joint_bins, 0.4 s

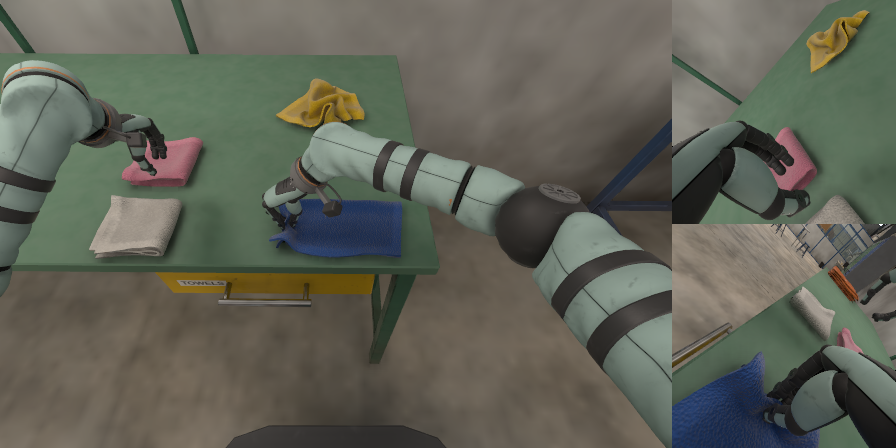R joints 78 17 -67 63 108 -63 -20, 526 99 838, 0 0 -100, 4 100 0, 2, tips 12 27 105, 18 42 105, 3 42 105. L joints 42 47 -9 99 74 -106 57, 581 320 945, 0 0 -100, -100 0 0, 28, tips 13 -19 105, 18 -60 105, 3 -60 105. Torso joints 226. Base. Head 0 45. Camera 149 2 1341, 60 0 -80, 0 -100 0

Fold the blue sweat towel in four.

127 149 132 154 138 133 128 0 128 128 128 128 128 128 128 128 128 127 128 128 129 128 128 128 89 128 128 128 128 128 128 128 128 128 129 128 128 128 128 128
